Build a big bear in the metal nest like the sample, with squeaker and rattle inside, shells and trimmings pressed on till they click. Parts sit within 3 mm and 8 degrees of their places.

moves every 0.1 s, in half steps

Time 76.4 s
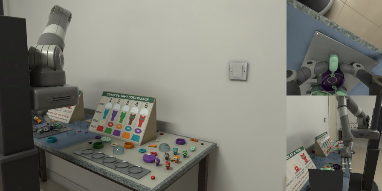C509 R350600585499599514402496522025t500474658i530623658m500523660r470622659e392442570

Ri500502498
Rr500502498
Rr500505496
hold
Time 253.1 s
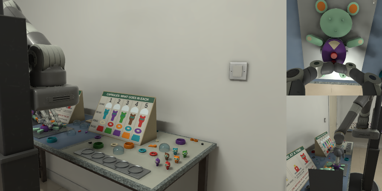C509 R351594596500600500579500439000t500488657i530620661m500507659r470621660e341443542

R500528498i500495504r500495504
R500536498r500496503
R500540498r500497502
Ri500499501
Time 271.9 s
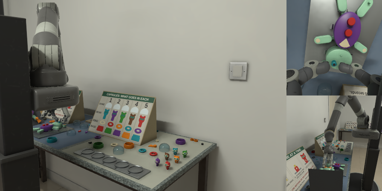C509 R368594613494600503412493547017t500479658i530621660m500519660r470625657e377438563

R496490501494500487500
R498496500497500493500
hold
Rt500504500i500503497m500495500
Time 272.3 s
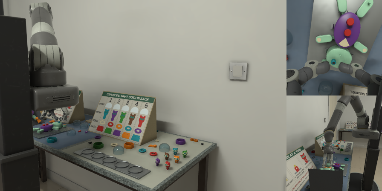C509 R368592613500600500412500547018t500479658i530622660m500519660r470625657e371439561

Rt500505500
Ri500503497m500495500
Rt500504500m500494500
Rt500503500m500494500
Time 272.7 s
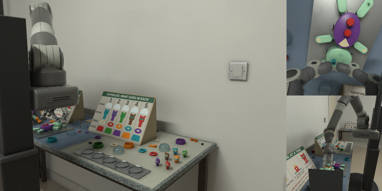C509 R368592613500600500412500547007t500483658i530621660m500513661r470625657e371439561

Rt500504500m500494500
Rt500504500m500495500
Rt500504500
R500502500t500505499
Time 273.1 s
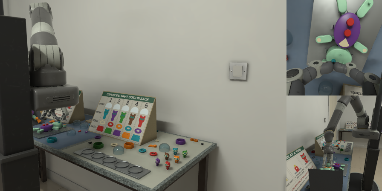C509 R368592613500600500412500547000t500487658i530621660m500508661r470625657e371439561

R500506500t500501499i500503497m500497498r500499501
R500512500t500501499i500501499r500497502
R500518500i500501499r500496503
R500522498i500501499r500496503
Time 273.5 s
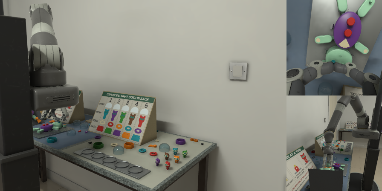C509 R368594613500600500412500547000t500488657i530619662m500507659r470621660e371440562

R500532498i500501499r500495504
R500540498i500501499
R500536498r500496503
R500536498
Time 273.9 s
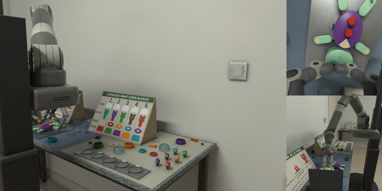C509 R368595614500600501412499547000t500487654i530617664m500508657r470617663e371441563

hold
hold
R500504498t500501503i500505496m500498503r500501500
R500472498t500497504m500503504r500504497
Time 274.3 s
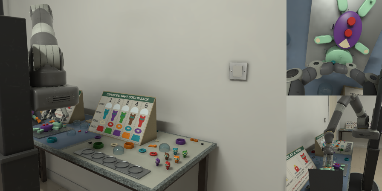C509 R368594613500600500412500547000t500487657i530618663m500508659r470617663e371441563

R502446498t500493502i500505496m500509502r500507494e499464469
R507424497t500492501i500505495m500510500r500507494
R514412498i500504496
R529406499500498500500t500497500i500504496m500504500
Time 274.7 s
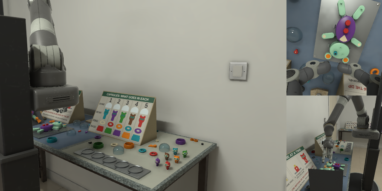C509 R370577613500600501411499546014t500480658i530620661m500518660r470624657e373431554

R550410494500496498500i500503497
R566418491500496498500
R583436492500496498500
R594452494500496498500i500503497e541468471
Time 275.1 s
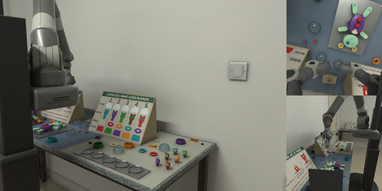C509 R386560611501600502410500543016t500479658i530619662m500519660r470625657e382419544

R601462491502494498500e540476476
R603470489502494498500i500503497
R603472491500496498500i500503497
R603472491500496498500i500503497
